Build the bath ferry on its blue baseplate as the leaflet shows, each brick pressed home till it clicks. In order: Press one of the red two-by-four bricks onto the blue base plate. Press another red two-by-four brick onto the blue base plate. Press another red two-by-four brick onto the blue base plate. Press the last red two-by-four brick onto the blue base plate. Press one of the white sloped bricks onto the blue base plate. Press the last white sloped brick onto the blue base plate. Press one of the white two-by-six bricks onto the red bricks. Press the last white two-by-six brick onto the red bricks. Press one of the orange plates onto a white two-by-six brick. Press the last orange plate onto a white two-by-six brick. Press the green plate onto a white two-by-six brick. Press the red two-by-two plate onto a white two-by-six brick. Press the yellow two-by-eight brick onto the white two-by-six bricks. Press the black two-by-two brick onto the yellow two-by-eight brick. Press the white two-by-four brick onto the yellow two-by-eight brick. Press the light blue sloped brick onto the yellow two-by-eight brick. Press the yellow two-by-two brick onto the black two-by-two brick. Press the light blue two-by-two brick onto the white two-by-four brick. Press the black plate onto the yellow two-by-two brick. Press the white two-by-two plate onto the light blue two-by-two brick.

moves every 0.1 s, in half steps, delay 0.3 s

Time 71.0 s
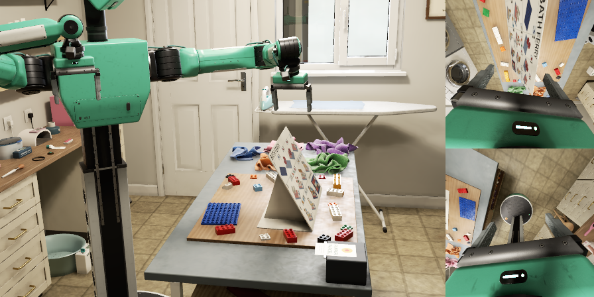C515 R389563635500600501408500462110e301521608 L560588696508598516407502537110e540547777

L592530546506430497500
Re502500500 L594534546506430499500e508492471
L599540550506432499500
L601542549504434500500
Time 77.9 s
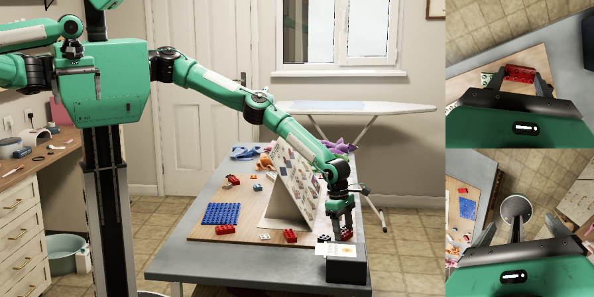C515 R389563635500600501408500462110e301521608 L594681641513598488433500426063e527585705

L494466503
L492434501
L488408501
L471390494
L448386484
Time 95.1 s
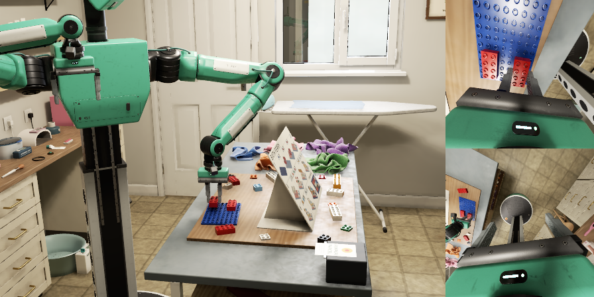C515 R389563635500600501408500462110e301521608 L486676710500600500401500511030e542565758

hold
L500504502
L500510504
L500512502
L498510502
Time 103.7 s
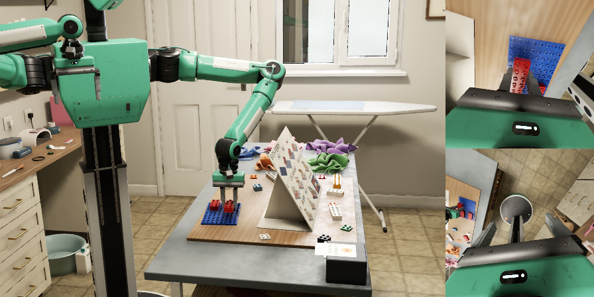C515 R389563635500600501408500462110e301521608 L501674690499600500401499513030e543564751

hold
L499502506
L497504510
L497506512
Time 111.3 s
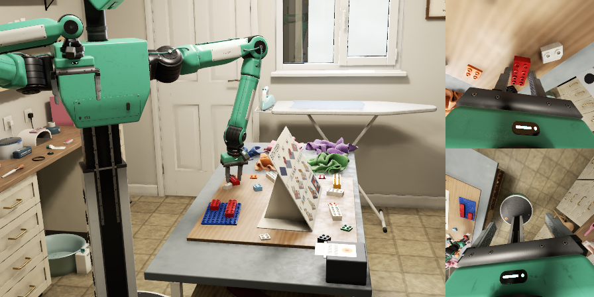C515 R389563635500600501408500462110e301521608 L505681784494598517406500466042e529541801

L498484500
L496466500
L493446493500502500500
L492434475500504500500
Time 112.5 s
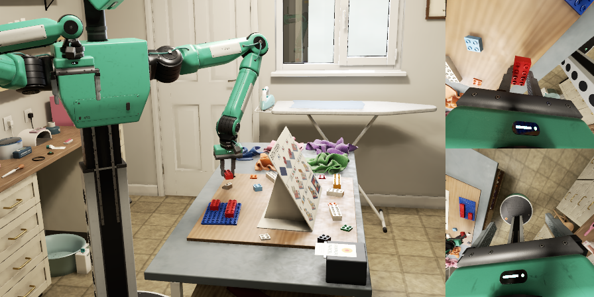C515 R389563635500600501408500462110e301521608 L498665754496598518402500480030e530540800

L468494366500520500500
L468496368498520500500e523562373
L468502370498518500500e514554366
L471508378500516500500e503552371
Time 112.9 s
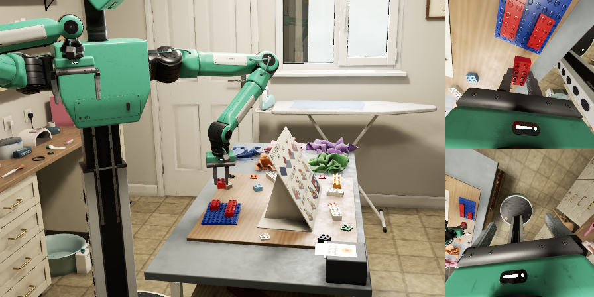C515 R389563635500600501408500462110e301521608 L492664726499598518400500495030e539557780

L473522402500512500500
L480534431498508498500
L489544471498504500500
L496546500498502500500
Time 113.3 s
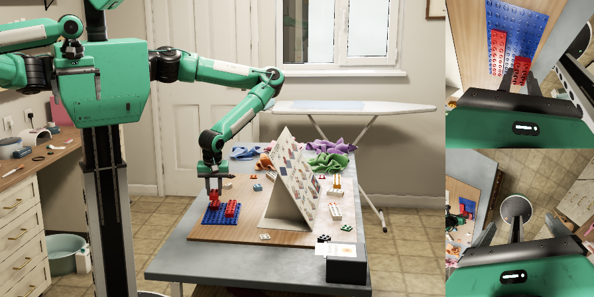C515 R389563635500600501408500462110e301521608 L486666698501598518400500508030e542570753

L501532510500502500500
L501514506
hold
hold
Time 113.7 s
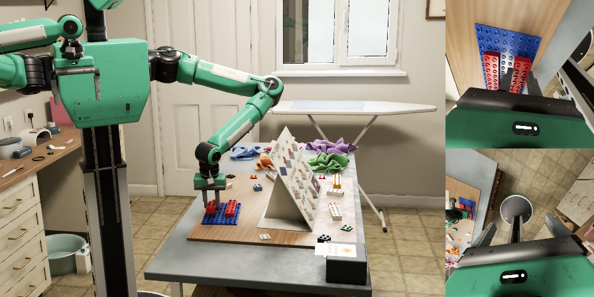C515 R389563635500600501408500462110e301521608 L484675693502598518401500511030e540577742

L498498502
hold
hold
hold
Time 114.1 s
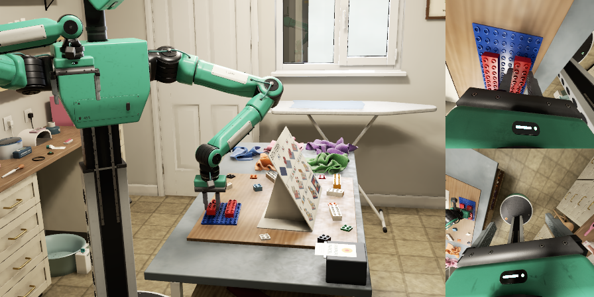C515 R389563635500600501408500462110e301521608 L485676693502598518401500511030e540578742

L498498502
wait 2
L499502508
L499504514
L501508516
L501508512498500500500
L499510506
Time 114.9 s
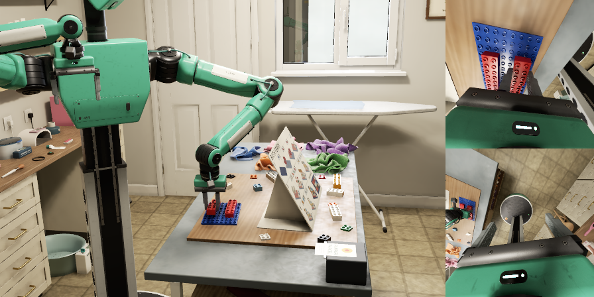C515 R389563635500600501408500462110e301521608 L485676694502598518401500511030e540578742

L498508502
L498506500
hold
hold
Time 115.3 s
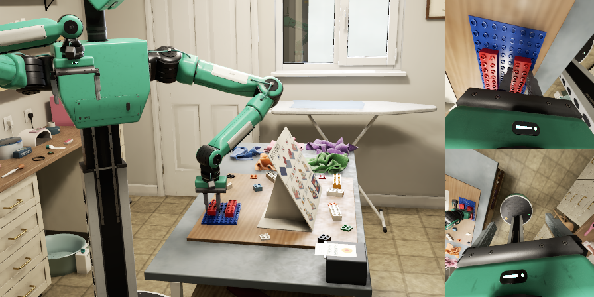C515 R389563635500600501408500462110e301521608 L485678696502599517401500511030e540578744

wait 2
L500500502
L500498502
L502498502
L502500502
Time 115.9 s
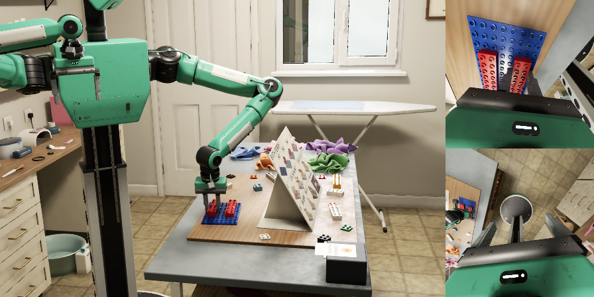C515 R389563635500600501408500462110e301521608 L485679696502598518401500511030e540578744

hold
L502504502500500498500
L500514502
L498524502
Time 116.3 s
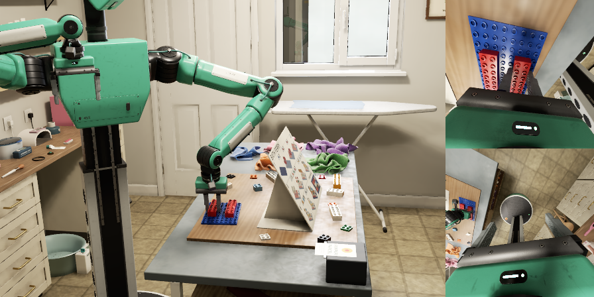C515 R389563635500600501408500462110e301521608 L485679696502598517401500511030e540578744

L498526502
L498522502
L498508502
L498496502
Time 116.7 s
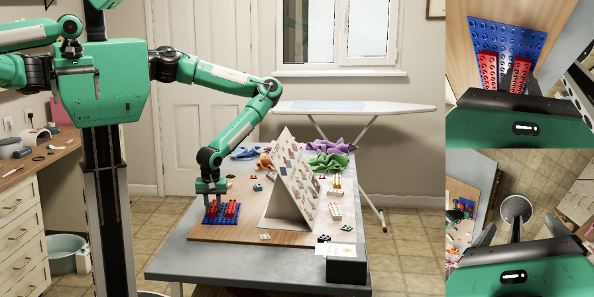C515 R389563635500600501408501462110e301521608 L486680696503598517401501511031e539579744

L498494502
hold
hold
L496496502
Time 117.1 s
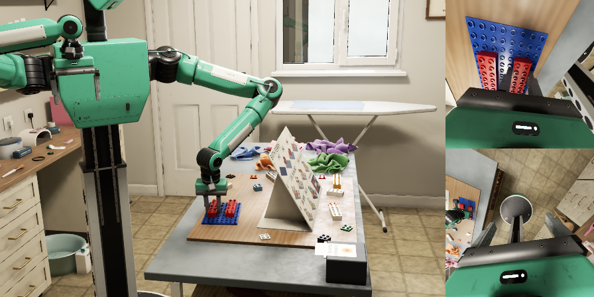C515 R389563635500600501408500462110e301521608 L486680696502598517401500511031e539579744

hold
hold
hold
L498498498
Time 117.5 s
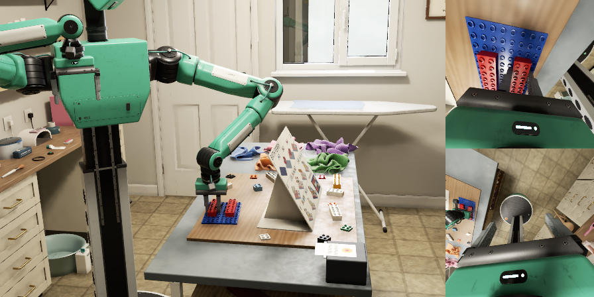C515 R389563635500600501408500462110e301521608 L485680696502598517401500511031e539579744

hold
hold
hold
L498496502500500500511
hold
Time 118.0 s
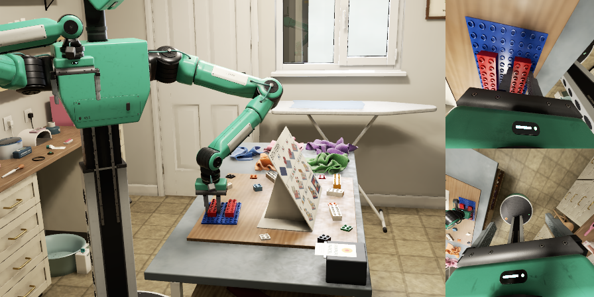C515 R389563635500600501408500462110e301521608 L485680696502598517401500511031e539579744

hold
hold
L498492502
L498480502e504486496
L500474504
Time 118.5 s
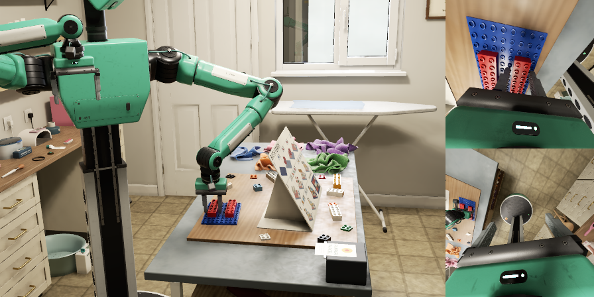C515 R389563635500600501408500462110e301521608 L485680696502598517401500511042e539579744

L503474512
L511474531
L523474554
L535472579
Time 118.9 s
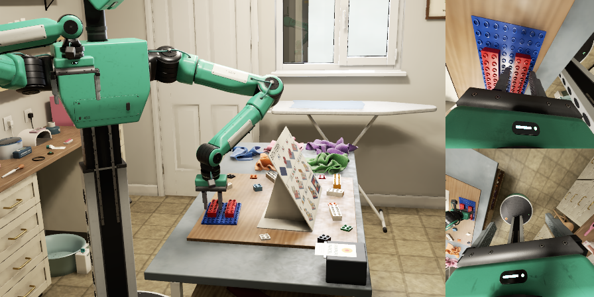C515 R389563635500600501408500462110e301521608 L486676696502599517401500511042e540577744

L545470600
L550466612
L552464614
L554466612
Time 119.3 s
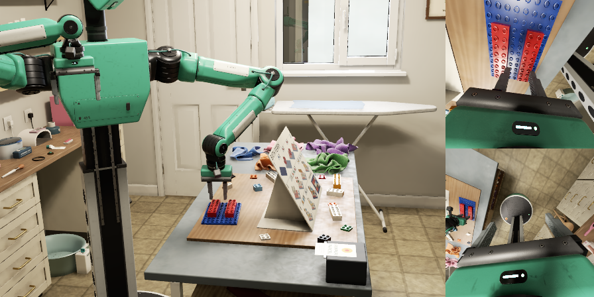C515 R389563635500600501408500462110e301521608 L492670709502599517401500511042e542570757

L556466610
L558466609496504500500
L558466609492508501500e428410617
L560466609488512501500e419404606
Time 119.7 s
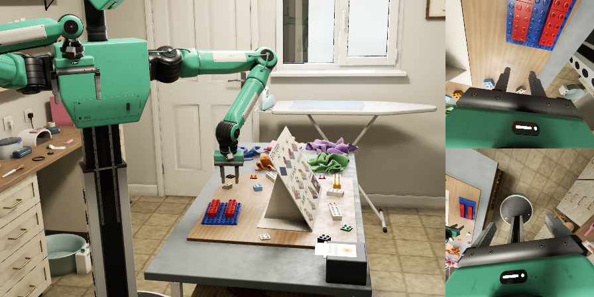C515 R389563635500600501408500462110e301521608 L503663733502599517401500511042e537553784

L564466607484512503500e415406586
L568466606482514504500
L569466600480516506500
L575468594482516506500e450432521
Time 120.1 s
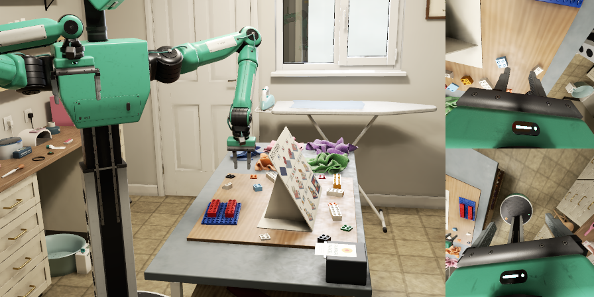C515 R389563635500600501408500462110e301521608 L516656756502600510402500518042e523534808

L580468583484516503500e452466526
L583470575484516503500e448502545
L592470568484514503500e451534555
L604474559484514505500e472556545
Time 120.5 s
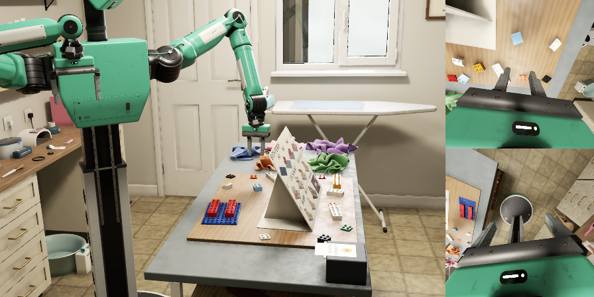C515 R389563635500600501408500462110e301521608 L532649777498600497404499528042e508515817

L614482540488512505500e508562517
L620494516494508503500e539562491
L619512485
L607536462
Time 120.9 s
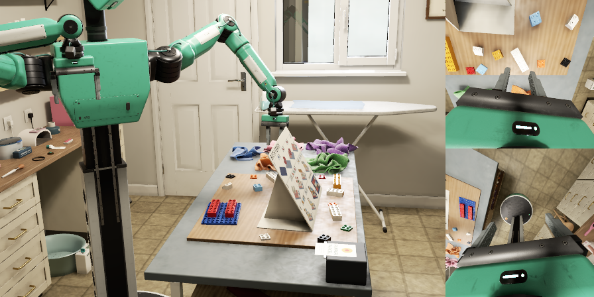C515 R389563636500600501408500462110e301521608 L553644791494599486407500537042e499521827

L585562444
L561580436
L537592439
L520592448500500498500
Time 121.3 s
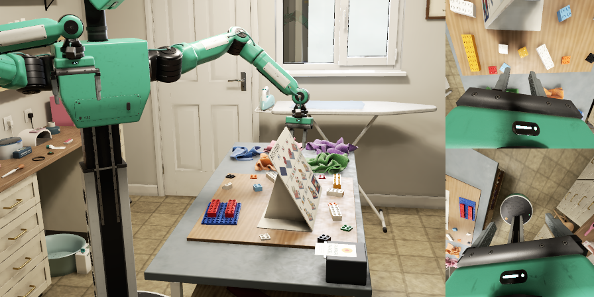C515 R390563635500600501408500462110e301521608 L577648787493598484408499539042e511534821

L507578467
L501554486
L498530496e521512466
L496510500e512504479
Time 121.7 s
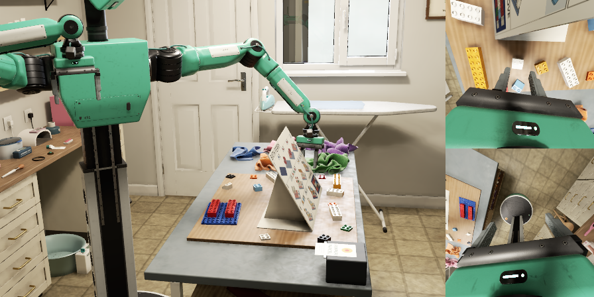C515 R389563635500600501408500462110e300521608 L585668775493598484408500539042e526546805

Le507500489
hold
L498498500
hold
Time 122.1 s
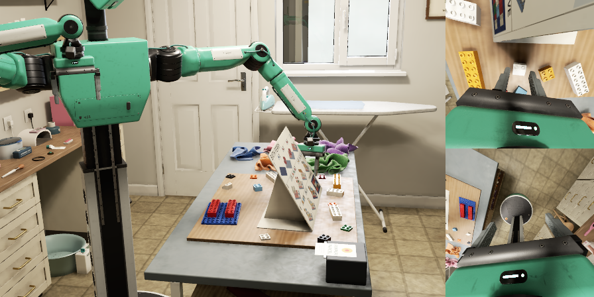C515 R389563635500600501408500462110e300521608 L585674774493598484408500539042e531549798

L498500502
L498504502500496500500
L498512500500492500500
L496520500500492500500
L496524498
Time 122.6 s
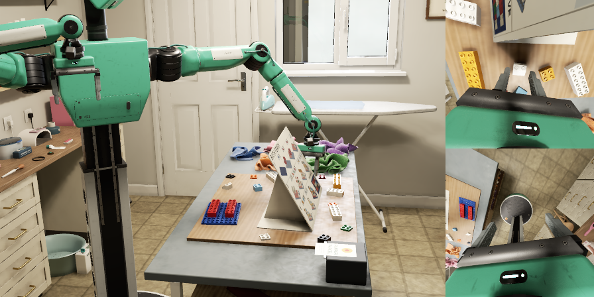C515 R389563635500600501408500462110e301521608 L586674774493598484408500539042e531549797

L498520500
L498514500
hold
hold
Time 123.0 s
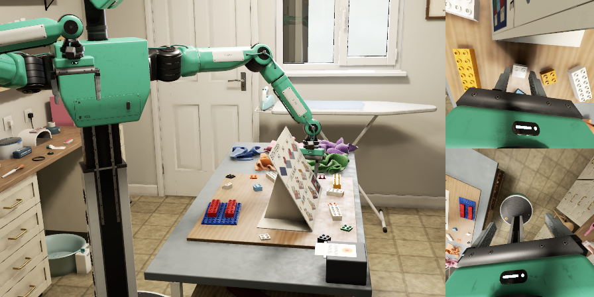C515 R389563635500600501408500462110e301521608 L585678774494598483406500535042e533550793

hold
hold
hold
hold
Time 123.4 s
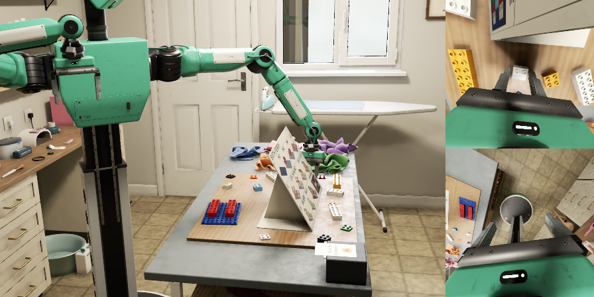C515 R389563635500600501408500462110e301521608 L586681774494598484406500535042e535551791

L498496500
hold
hold
L496496500500500500479
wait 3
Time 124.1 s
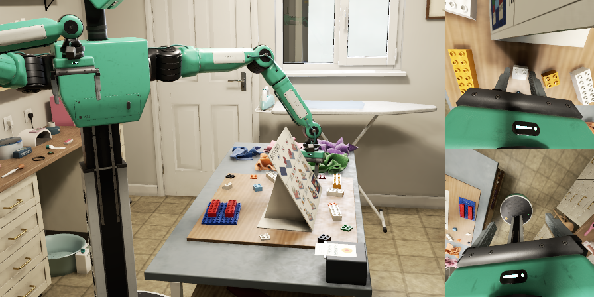C515 R389563635500600501408500462110e301521608 L586680774494598484406500535042e535551791

hold
L498488500
L498474502
Re502498500 L498460504e486480527
L497450508e485472529
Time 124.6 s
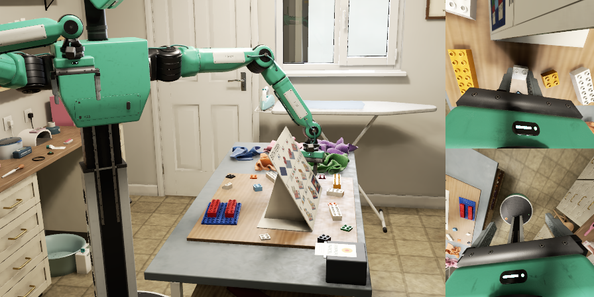C515 R389563635500600501408500462110e301521608 L585680774494598484406500535030e535551791

L498434518e475466538
L499416530e465458553
L488402547500514500500
L475392556500530500500
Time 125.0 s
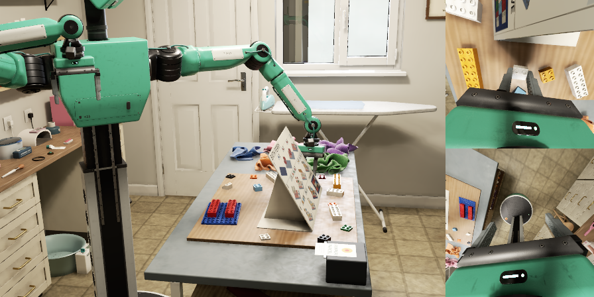C515 R389563635500600501408500462110e300520608 L586673775494599484406500535030e532547797

L449402561498540500500
L423424559498546500500
L398452549500552502500
L381480535500554502500
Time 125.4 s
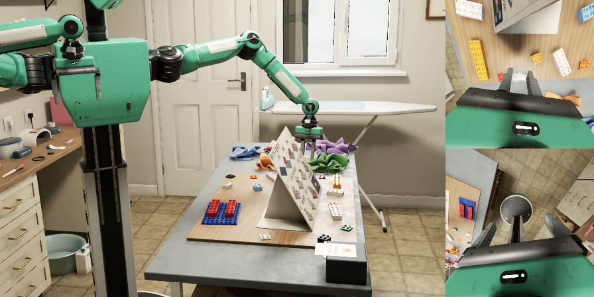C515 R389563635500600501408500462110e300520608 L584654784493599485410500544030e522536810

L372504511500558502500e449468535
L373518489498560502500
L378526465498562502500
L385532446500564500500
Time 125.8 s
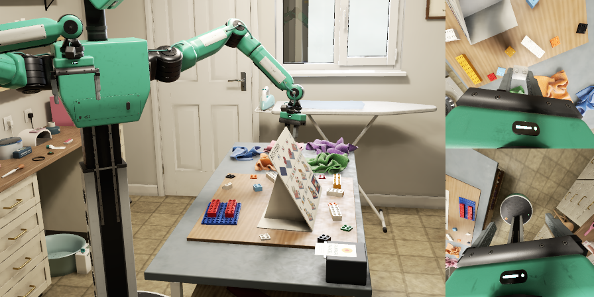C515 R389563635500600501408500462110e300520608 L564643794488599489432500574030e507524822

L397532427500566500500e534496471
L410530412500566502500e547508464
L423526398500566502500e560524453
L430526392500568500500e567538446
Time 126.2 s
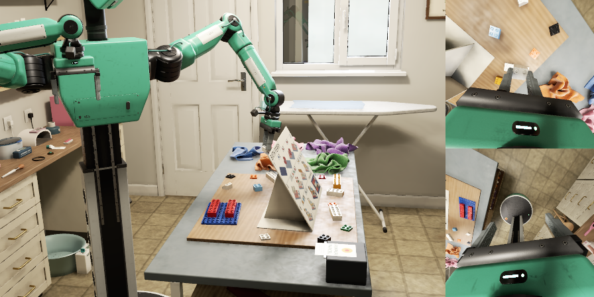C515 R389563635500600501408500462110e301520608 L539648787484599495472500596030e504520823

L440522387498568500500e569550442
L448520384498568500500e569566436
L455520381500566500500
L459518377498566500500
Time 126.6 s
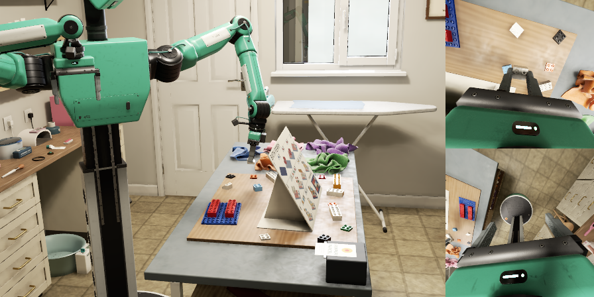C515 R389563635500600501408500462110e301520608 L522654766483598504522499598030e516524814

L461518377498566500500
L463518377498564498500
L465518377500562498500
L467516376500560500500
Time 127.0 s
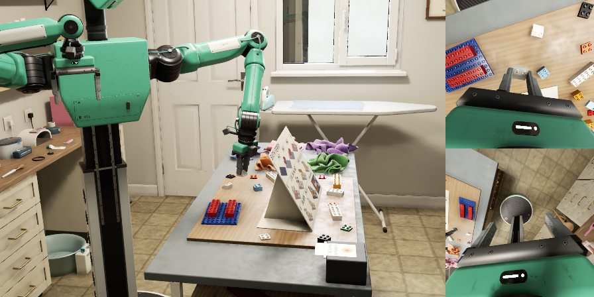C515 R389563635500600501408500462110e301520608 L512659741487598512566500575030e530539799

L471516376500556500500
L473518376500554500500e515572376
L473520380498550498500e507556371
L476520388498544498500e499542376
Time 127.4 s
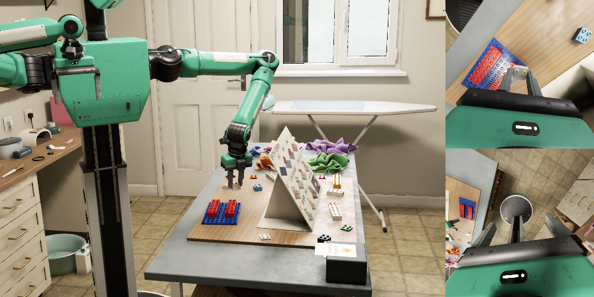C515 R389563635500600501408500462110e301520608 L506663714493598516593500537030e540558776

L482518409500534500500
L486518433500524500500
L493524464498514500500
L497532494498508500500
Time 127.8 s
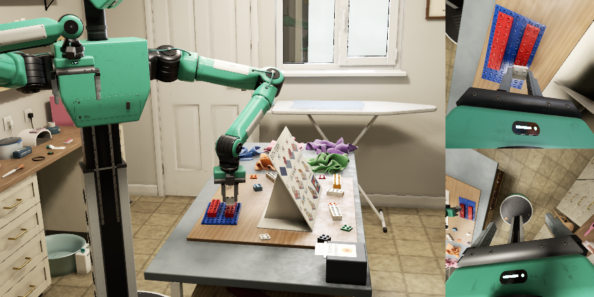C515 R389563635500600501408500462110e301520608 L501668688500598517600500501030e541571750

L499526508
L499512506
L500502502500500498500
hold
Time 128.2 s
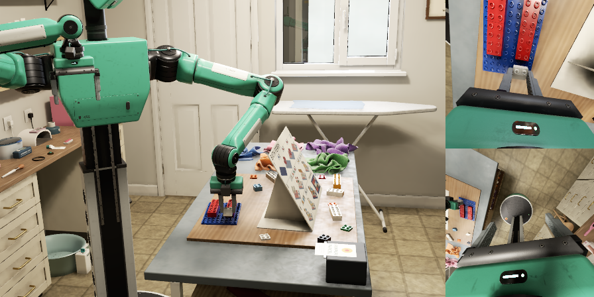C515 R389563635500600501408500462110e301520608 L499674679502598518599500489030e540576740

hold
L498498502
hold
hold
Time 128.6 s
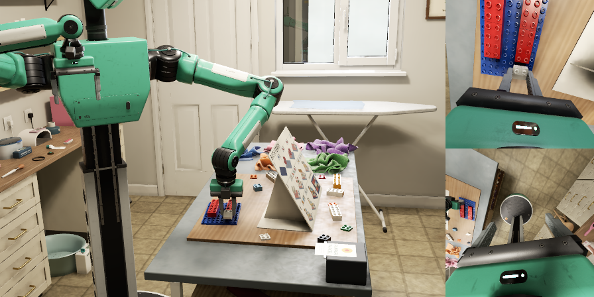C515 R389563635500600501408500462110e301520608 L499676680502598517599500488030e539577740

L498500502
L498500504
hold
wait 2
L499502506
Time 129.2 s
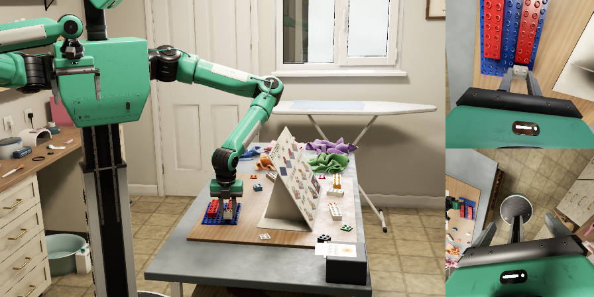C515 R389563635500600501408500462110e301520608 L499676680502598517599500488030e539577740

L499504510
L499506510502500498500
L499506508
L498508504
L498508502
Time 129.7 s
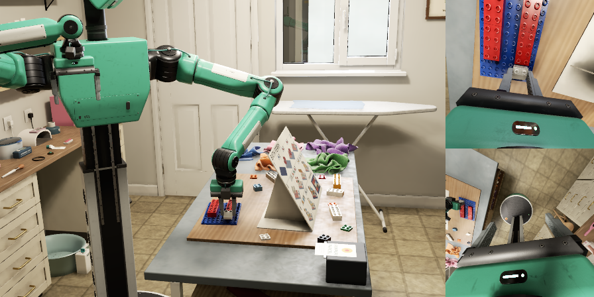C515 R389563635500600501408500462110e301520608 L500676681502598517599500488030e540577740

L498506502
hold
hold
hold
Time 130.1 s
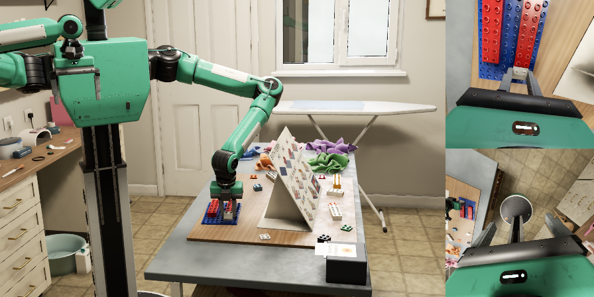C515 R389563635500600501408500462110e301520608 L500678682503598518599499488030e539578740

hold
L498500502502500502500
L498498502
L500498502502500500500
L500500502
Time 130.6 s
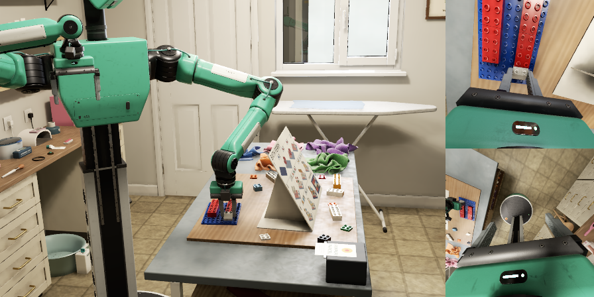C515 R389563635500600501408500462110e301520608 L500678682504598518599499488030e539578740

L500502502
L500504502
L500512502
L498520502
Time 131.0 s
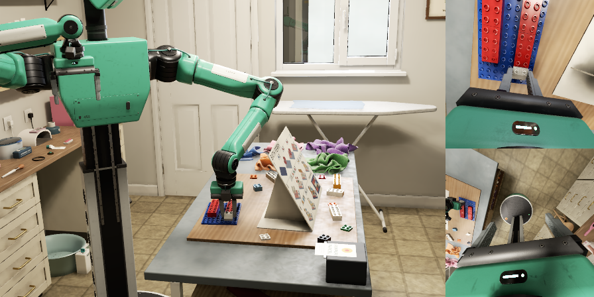C515 R389563635500600501408500462110e301520608 L500678682503598519599499488030e539578740

L498522502
hold
L498510502
L498500502
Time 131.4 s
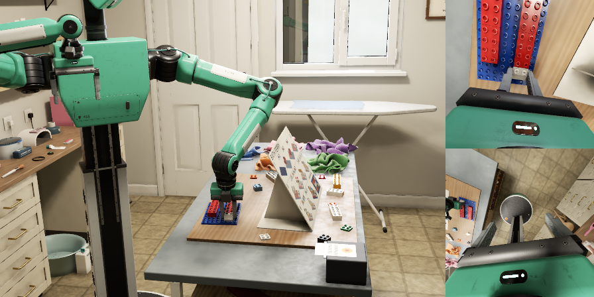C515 R389563635500600501408500462110e301520608 L500679682504598520599499488031e539578739

L498496502
hold
hold
hold
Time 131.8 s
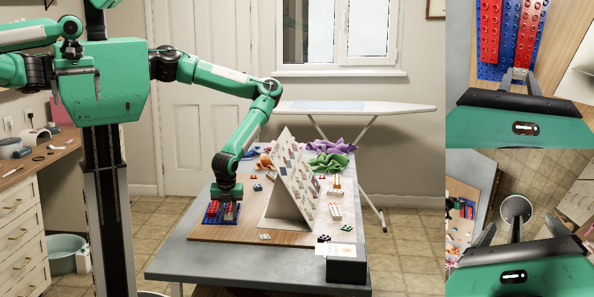C515 R389563635500600501408500462110e301520608 L500679682504598520599499488031e539579739

hold
hold
L498498500
hold
hold
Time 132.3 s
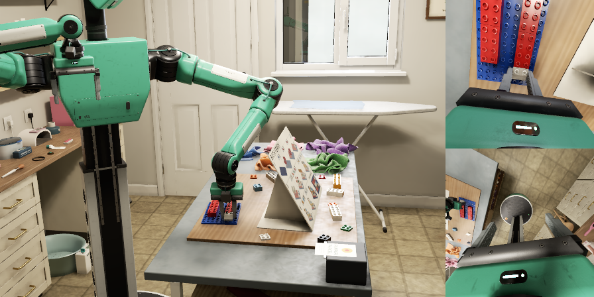C515 R389563635500600501408500462110e301520608 L500679682503598519599499488030e539578739

L496498500500500500511
hold
L498498500
hold
L498490500
L498476500498500500500
